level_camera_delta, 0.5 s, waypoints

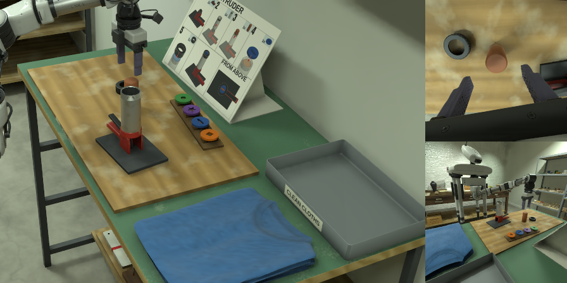R -183 938 1779, 0 100 0, 62 0 -79, 75. Base. Camera 1087, 3 55 83, 100 -5 0

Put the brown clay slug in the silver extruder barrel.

R501509502501499500487 B500500500
